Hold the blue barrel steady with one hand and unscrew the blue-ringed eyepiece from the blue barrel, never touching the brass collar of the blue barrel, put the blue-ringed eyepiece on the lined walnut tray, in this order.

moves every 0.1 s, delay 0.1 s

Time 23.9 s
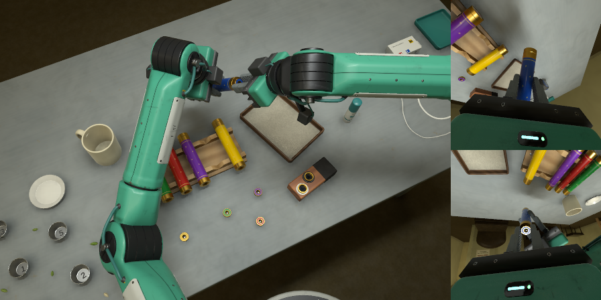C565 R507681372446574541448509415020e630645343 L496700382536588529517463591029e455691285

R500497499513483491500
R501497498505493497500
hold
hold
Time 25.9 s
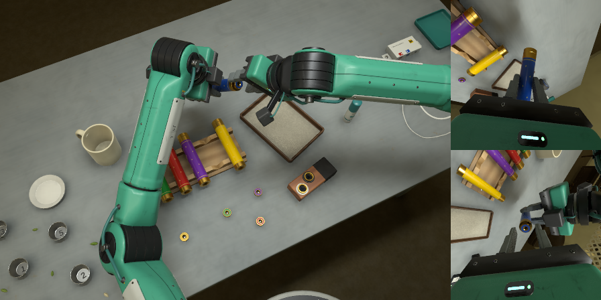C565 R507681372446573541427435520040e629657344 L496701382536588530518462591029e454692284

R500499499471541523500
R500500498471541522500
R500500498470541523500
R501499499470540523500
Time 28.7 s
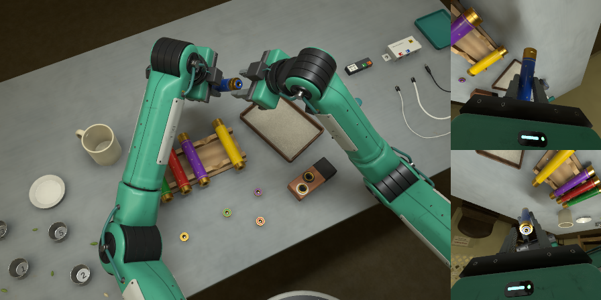C565 R507681372445573541464524410040e595710325 L496701382536588530518462591029e454692284

hold
hold
hold
hold
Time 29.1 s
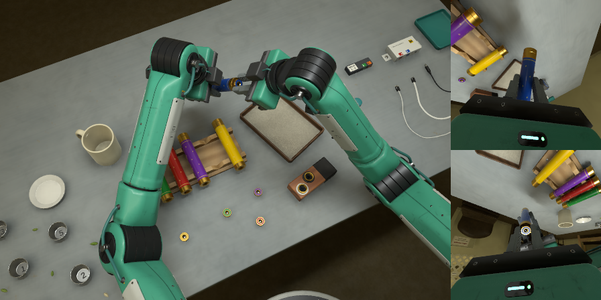C565 R507681372446573541463523410020e595710325 L496701382536588530518462591029e454692284

hold
R501498499501499499500
R501498499506492495500
R501499499514482490500
R501499499521471485500
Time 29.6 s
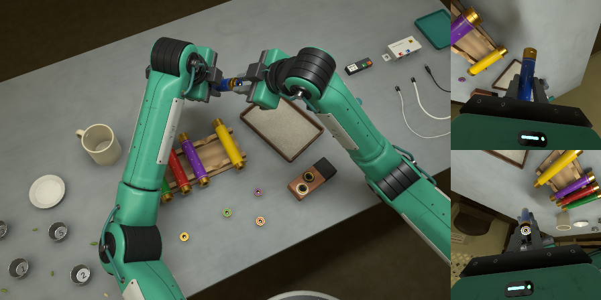C565 R507681372446573541473531409020e596709326 L496701382536588530518462591029e454692284

R501498499527464480500
R501498499529460478500
R501498499529459478500
R501498499530459478500
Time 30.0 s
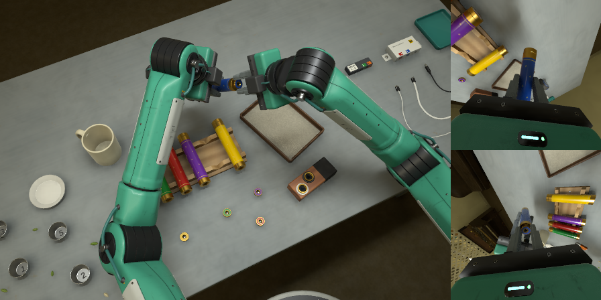C565 R507681372446573541534564431020e605701333 L496701382536588530518462591029e454692284

R501498499530459478500
R501498498530459478500
R501498498530459478500
R501498498530460478500
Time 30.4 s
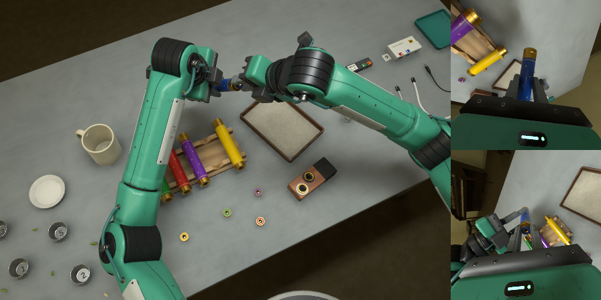C565 R507681372446573541582556507020e616688339 L496701382536588530518462591029e454692284

R501498499530459478500
R501498499530459478500
R501498498529459478500
R501498498529459478500
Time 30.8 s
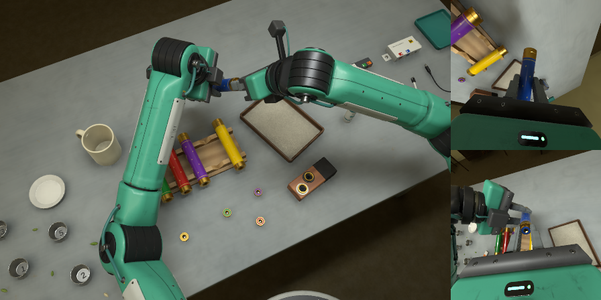C565 R507681372446573542574517566020e621680342 L496701382536589530518462591029e454692284

R501498498530459478500
R502498498530459478500
R502498499530459477500
R502498499529459477500
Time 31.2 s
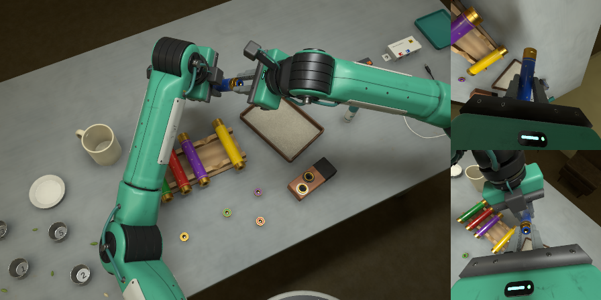C565 R507681372446573542519462591020e625671344 L496701382536589529518463591029e455692285

R501498499529460477500
R501498499530459477500
R502498499530459477500
R502498499530460477500
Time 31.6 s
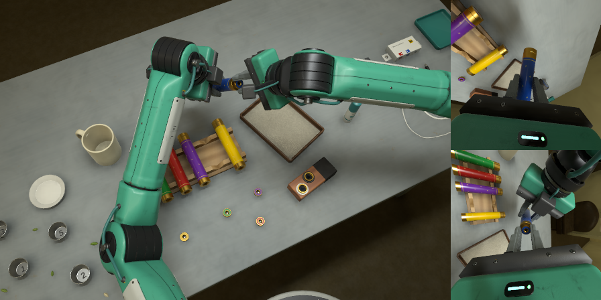C565 R507681372445573541452432556020e627662344 L496701382536588529517463591029e455692285

R501498499530460477500
R501497499530459477500
R501497499530460477500
R501497499531460477500
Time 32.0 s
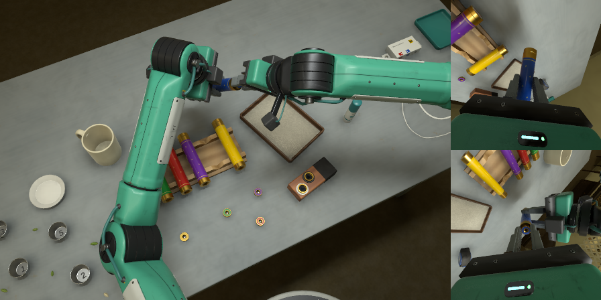C565 R507681372446573541417447485020e629653344 L496700382536588529518462591029e455692285

R501497499530460478500
R501497499530459478500
R501497499530459478500
R500497499526465481500
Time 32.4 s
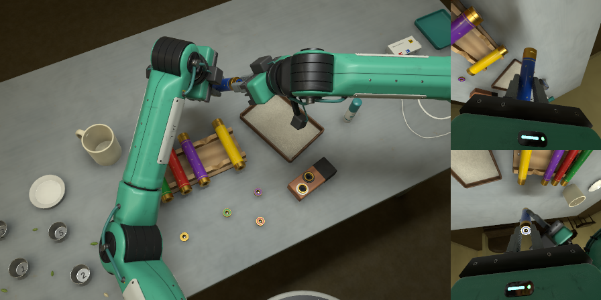C565 R507681372446573541436496423020e630646343 L496700382536589529517463591029e455691285

R500497498521472485500
R500498498513483491500
R501498498505493497500
hold
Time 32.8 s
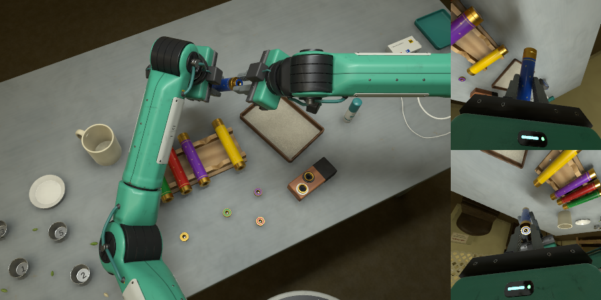C565 R507681372446573542468528410020e630641343 L496700382537588529518463591029e454691285

hold
R501498499500500500520
hold
hold
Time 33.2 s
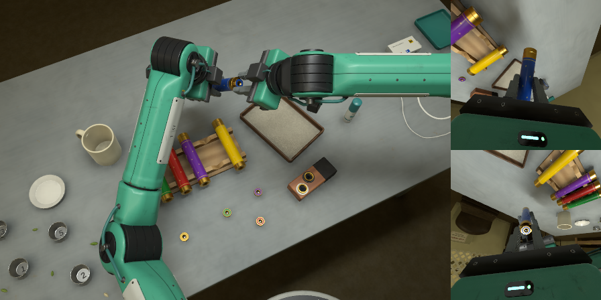C565 R507681372446573542468528410035e630641343 L496701382536588529518462591029e455691285

R500499498
R500499498497504502500
R500500499490513507500
R501500499482523513500
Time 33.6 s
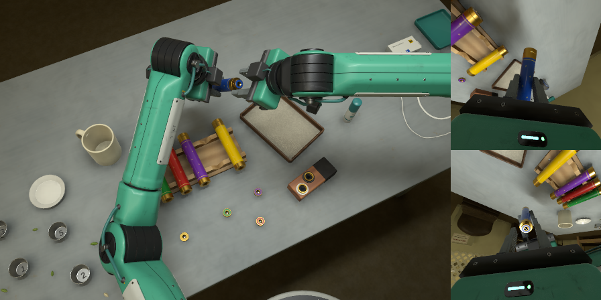C565 R507681372446573542463524410040e630641343 L496701382536588530518462591029e454692284

R501499499476533519500
R501499499472539522500
R500499499471540523500
R500500499470540523500
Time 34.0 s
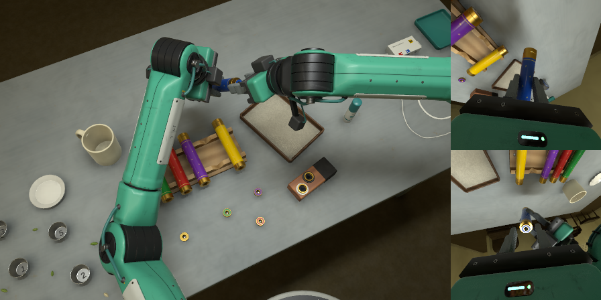C565 R507681372446573541423477440040e630647344 L496701382536588530518462591029e454692284

R500500499470541523500
R501499499470540522500
R500499499471540523500
R500499499471541523500
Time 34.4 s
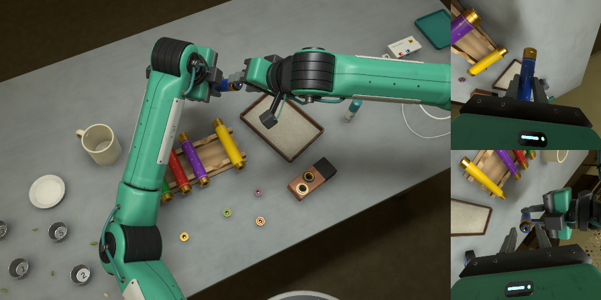C565 R507681372446573541423437510040e629655344 L496701382536588530518462591029e454692284

R500499499470541523500e494518500
R500499499470541523500
R501499499470541523500
R501499499470540523500
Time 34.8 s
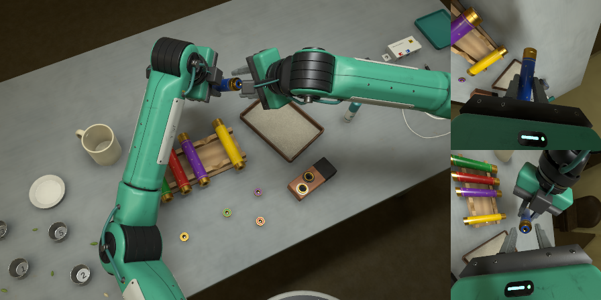C565 R507681372446573541473438574040e627663344 L496701382536588530518462591029e454692284

R500499499471540522500
R500499499471541522500
R500499498470541523500
R501500499470541523500
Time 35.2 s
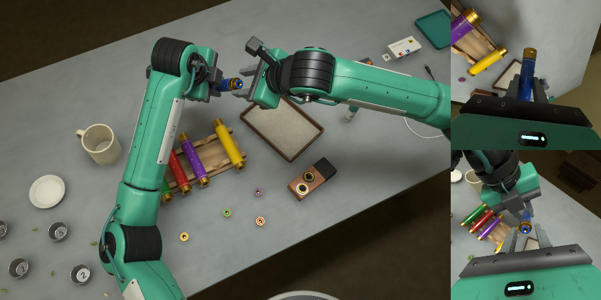C565 R507681372446573541541480589040e624672343 L496701382536588530518462591029e454692284

R501500499471541522500
R500499499471541522500
R500499499470541523500
R500500499470541523500
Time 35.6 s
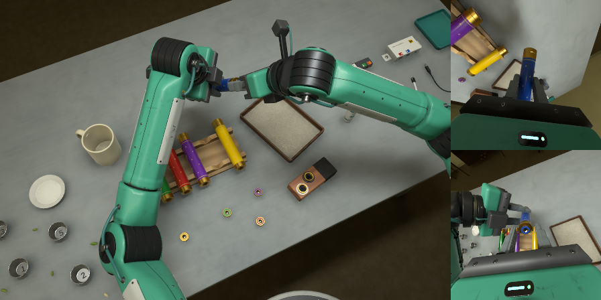C565 R507681372446573541582535545040e620682341 L496701382536588530518462591029e454692284

R501500499471541522500
R500499499471540522500
R500499499471540522500
R500499499470541522500
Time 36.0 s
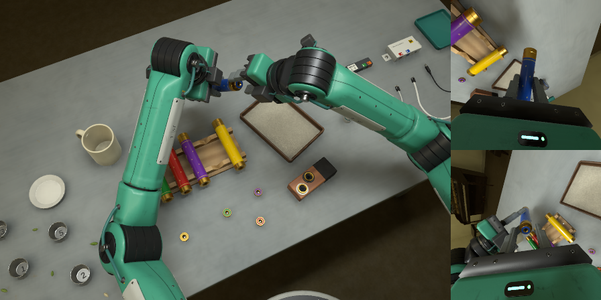C565 R507681372446573541569567472040e614692338 L496701382536588530518462591029e454692284

R500499498470541522500
R500500499471541522500
R501500499471541522500
R501499499472538521500
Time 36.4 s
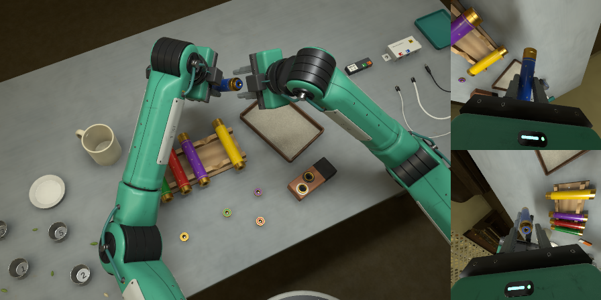C565 R507681372446573541511555417040e605702332 L496701382536588530518462591029e454692284

R500499499477532518500
R500500499484523512500
R501499499492511506500
R501498499498503502500
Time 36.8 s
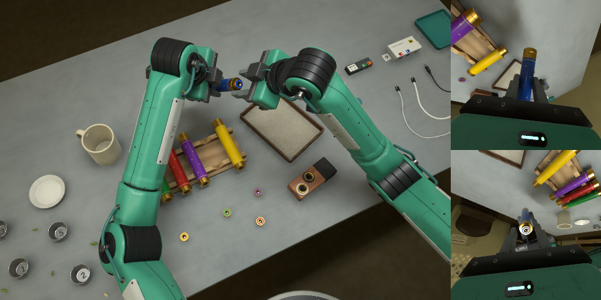C565 R507681372446573541464524410040e596709326 L496701382536588530518462591029e454692284

hold
R501499499
R501499499500500500460
hold
hold
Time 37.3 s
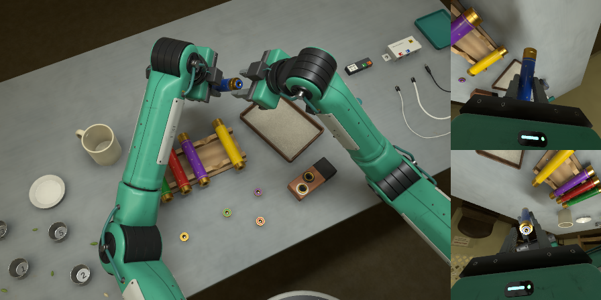C565 R507681372446573541463523410033e596709326 L496701382536588530518462591029e454692284

hold
R501499499503496498500
R501499499510487492500
R501498500518476487500
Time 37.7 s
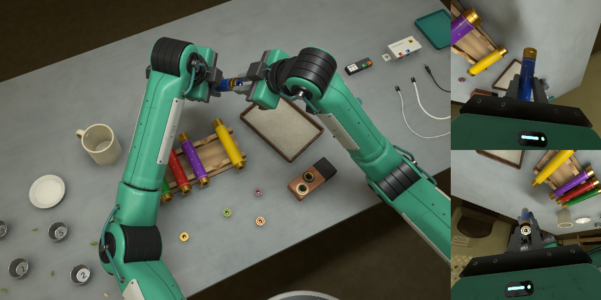C565 R507681372446573541466525410020e596709326 L496701382536588530518462591029e454692284

R501498500525467482500
R502498499529462479500
R501498499530460478500
R501498499530459478500
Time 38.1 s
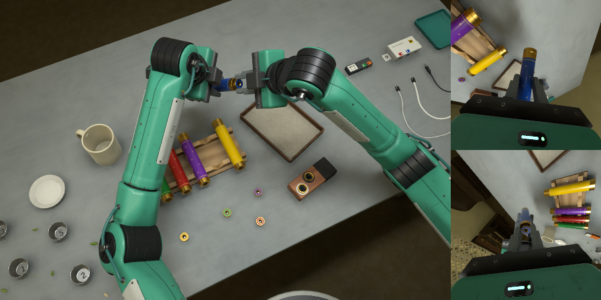C565 R507681372446573542517558420020e605702332 L496701382536588530518462591029e454692284

R501498499530459478500
R501499499530460478500
R501498498530460478500
R501498498530459478500
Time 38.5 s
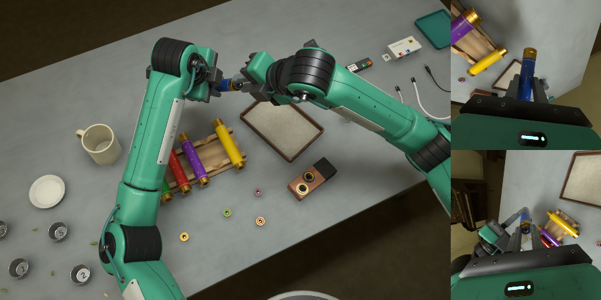C565 R507681372446573541573565479020e614691338 L496701382536588530518462591029e454692284

R501498498530459478500
R501498498530459478500
R501498498530459478500
R501498498529459478500
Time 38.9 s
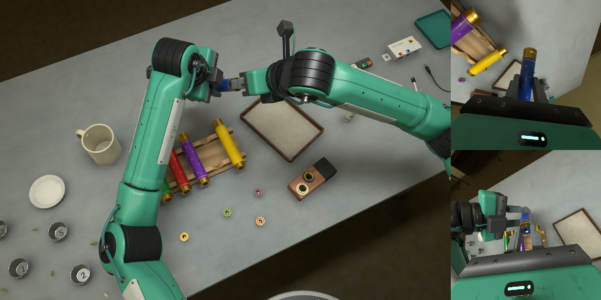C565 R507681372446573542580530551020e621681342 L496701382536589530518462591029e454692284

R501498498529459477500
R501498498530459477500
R501498498530459478500
R501499498529459478500
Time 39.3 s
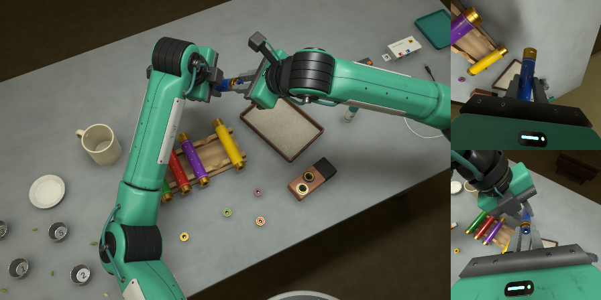C565 R507681372446573542536475590020e625671344 L496701382536589529518463591029e455692284

R502498499529459477500
R501498499530459477500
R501498499530460477500
R501498499530460477500
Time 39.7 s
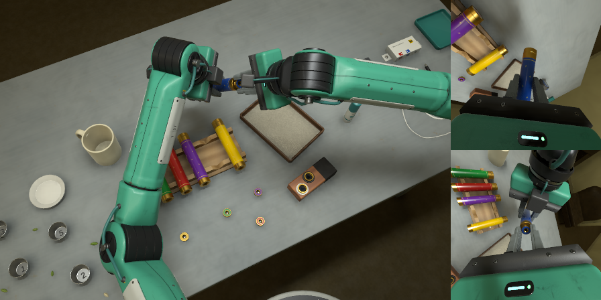C565 R507681372445573541468436570020e628662344 L496701382536589529517463591029e455691285

R501498499530459477500
R501498499530459477500
R501498499530460477500
R501498499530460477500
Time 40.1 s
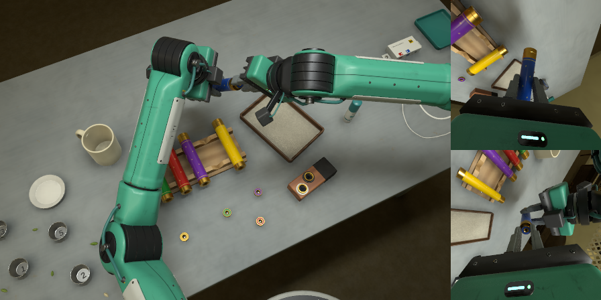C565 R507681372446573541421439503020e629654344 L496701382536588529518463591029e455691285

R501498499530459477500
R501498499530459478500
R501497498530460478500
R501497498529462479500
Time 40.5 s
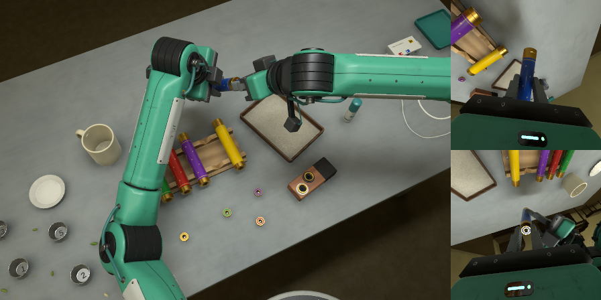C565 R507681372446573541426482435020e630646344 L496700382536589529517463591029e455691285

R500497498524468482500
R500498498517477488500
R500498499508488494500
R501499499
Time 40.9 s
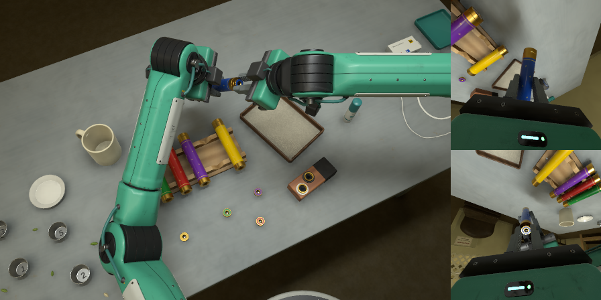C565 R507681372446573542465526410020e630641343 L496700382537588529518462591029e454692284

hold
hold
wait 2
R500500499
hold
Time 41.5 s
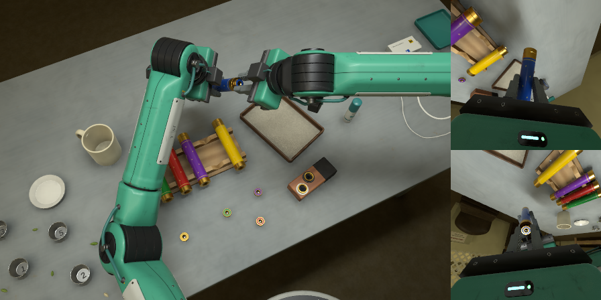C565 R508681372446573541468528409020e630641343 L496701382536588530518462591029e454692284

hold
R500499498
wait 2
R501497498
R503495497
R506492495497504502500 L500500496501501502500
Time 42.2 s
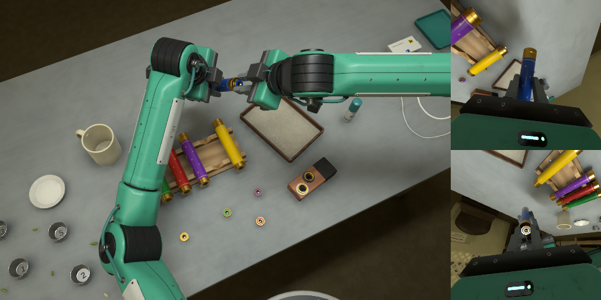C565 R507681371446573541468528409020e630641343 L496701382536588530518462591029e454692284

R510489493493510505500 L500501491503504505500
R515493493487520508500 L498504484506507510500
R519500495480529512500 L496507478509510515500
R520510499477533515500 L495508474510512518500
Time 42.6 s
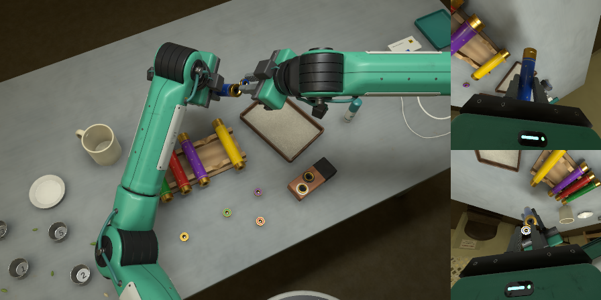C565 R512678369447574542452515413020e633640342 L495702379531590532526460588029e452693282

R519517503477535515500 L495509473509514519500
R517520505477536515500 L496512474508514519500
R516520504478536515500e508519501 L495513475507513520500
R517521504479536515500e510518500 L495516477506513521500
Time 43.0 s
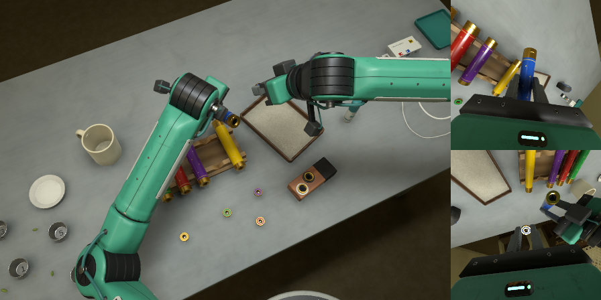C565 R520684370452577542417475451020e639647343 L493706368512590541554459574029e443696273

R517521504479536515500 L496519480505513521500
R517521505479537516500 L497523484503513521500
R517520505480537515500 L496524488503513522500
R517521504481537515500 L496525492502512521500
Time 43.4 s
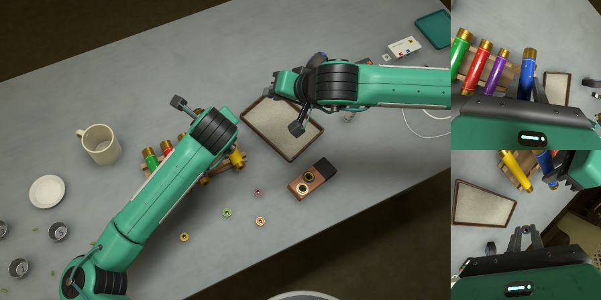C565 R528695373457580541418446520020e644658342 L491716359490587548580479555029e436697267

R516521503482538515500 L497525495501511520500
R515522504482539515500 L498521498500507514500
R512523504483538515500 L500516499500503506500
R510524504483538515500 L500509499
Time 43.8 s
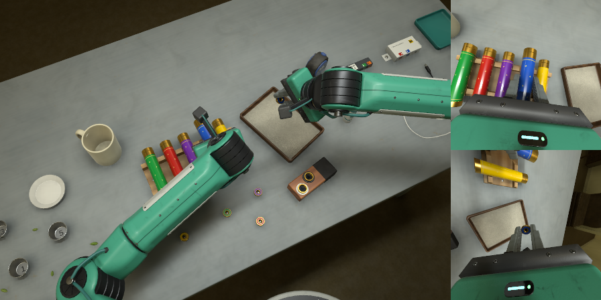C565 R534703375462582542452444567020e647666342 L490726357476582551590499544029e436697266

R508525503484539515500 L500503499
R506525503484539515500
R504525503485539515500
R502526503486540515500e493524496
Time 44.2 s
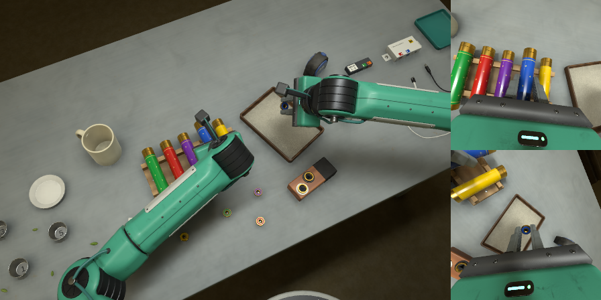C565 R537714377466585541511460591020e647677340 L489728357476582552590500543029e437698266

R501526502486540515500
R500525502487539514500
R500524501488536513500
R499520501492525510500
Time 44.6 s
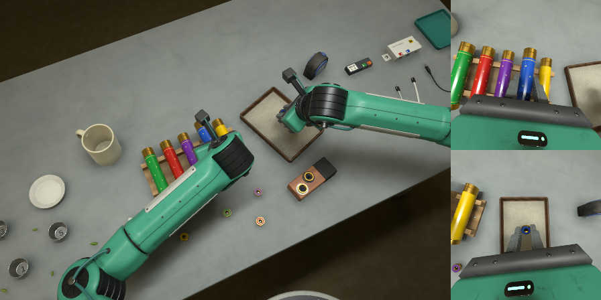C565 R537726379472587541568488572020e644688338 L490728357476582551590500543029e437698266

R499516501497512505500
R500510501
R500503499500501500500
hold
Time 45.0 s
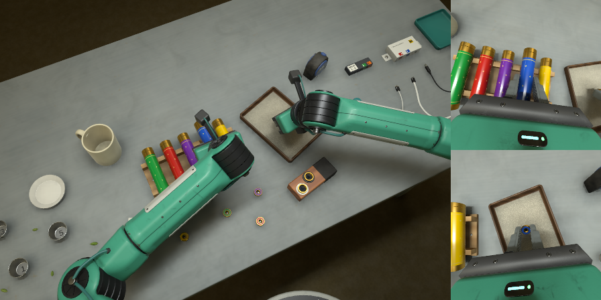C565 R537733380473587541584500554020e642694336 L490728357476582551590500543029e437698266

hold
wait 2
R501500499
R501502499
R501504499
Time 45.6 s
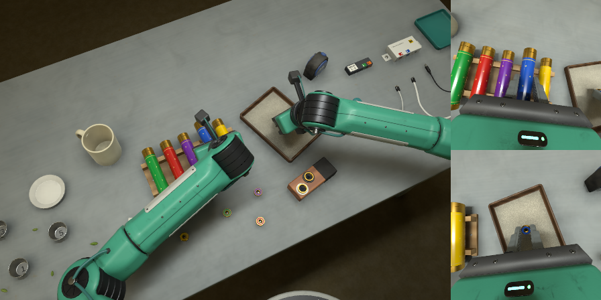C565 R537734379474587541584500554020e642694336 L489728357476582551590500543029e437698266

R500505500
R500505499
R500504499
R501504499
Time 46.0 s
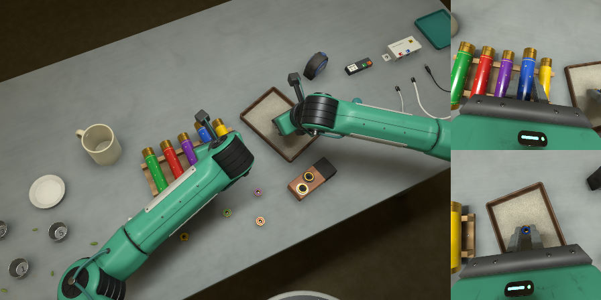C565 R537736380474587541584500554020e642695336 L489728357476582551590500543029e437698266

R500499499
hold
hold
hold
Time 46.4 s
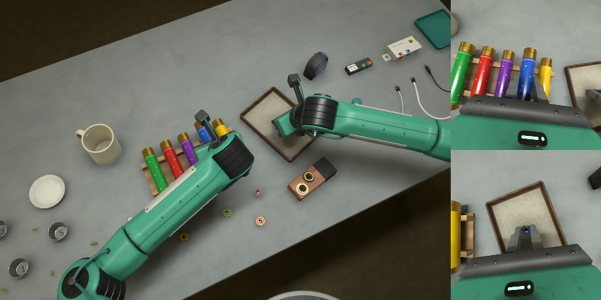C565 R537736379474587541584500554020e642695335 L489728357476582551590500543029e437698266

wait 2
R501499499500500500514 L500502499
L500506499
L500509499
L500510499
